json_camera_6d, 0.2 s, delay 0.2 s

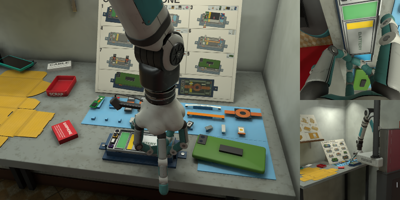R 25 117 627, 4 82 57, 95 -21 25, 2, tips 0 -8 131, 102 -33 138, 7 7 132, -6 6 132, -102 -33 138. Base. Camera 485, -4 -82 -57
{"arm": {"position": [0.025, 0.117, 0.627], "rotation": [-0.321, -0.529, 0.785, 0.946, -0.211, 0.245], "gripper": 0.002, "thumb": [0.000, -0.008, 0.131], "index": [0.102, -0.033, 0.138], "middle": [0.007, 0.007, 0.132], "ring": [-0.006, 0.006, 0.132], "little": [-0.102, -0.033, 0.138]}, "base": [0.000, 0.000, 0.000]}

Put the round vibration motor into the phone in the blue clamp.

{"arm": {"position": [0.025, 0.117, 0.627], "rotation": [-0.321, -0.529, 0.785, 0.946, -0.211, 0.245], "gripper": 0.013, "thumb": [0.000, -0.015, 0.132], "index": [0.113, -0.037, 0.129], "middle": [0.009, 0.011, 0.132], "ring": [-0.008, 0.011, 0.132], "little": [-0.112, -0.036, 0.130]}, "base": [0.000, 0.000, 0.000]}
